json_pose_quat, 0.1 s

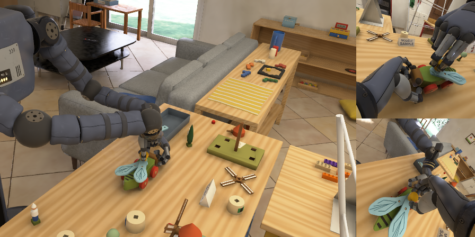R 560 107 97, -1 0 -100, -30 95 0, 23, tips 16 27 124, 24 66 125, 6 65 125, -10 43 56, -22 42 51. L 565 160 28, -11 -79 -60, -99 14 0, 36, tips 14 -12 112, 15 -82 113, 6 -43 74, -10 -40 66, -21 -39 60. Camera 912 -781 781, -24 84 -49, 94 33 11
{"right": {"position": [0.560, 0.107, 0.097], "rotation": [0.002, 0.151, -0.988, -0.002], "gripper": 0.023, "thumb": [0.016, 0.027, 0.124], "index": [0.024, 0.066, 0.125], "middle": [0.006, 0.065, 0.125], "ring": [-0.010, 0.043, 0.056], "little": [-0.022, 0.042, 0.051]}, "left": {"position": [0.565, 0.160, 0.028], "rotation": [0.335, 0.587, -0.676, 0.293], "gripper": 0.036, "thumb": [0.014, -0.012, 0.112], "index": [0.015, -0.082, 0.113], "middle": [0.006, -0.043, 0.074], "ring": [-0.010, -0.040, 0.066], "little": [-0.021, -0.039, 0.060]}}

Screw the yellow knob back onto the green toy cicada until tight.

{"right": {"position": [0.559, 0.107, 0.096], "gripper": 0.008, "thumb": [0.018, 0.048, 0.118], "index": [0.022, 0.055, 0.122], "middle": [0.006, 0.057, 0.122], "ring": [-0.010, 0.042, 0.056], "little": [-0.021, 0.041, 0.051]}, "left": {"position": [0.566, 0.161, 0.028], "gripper": 0.034, "thumb": [0.015, -0.014, 0.109], "index": [0.015, -0.080, 0.110], "middle": [0.006, -0.044, 0.073], "little": [-0.022, -0.039, 0.059]}}
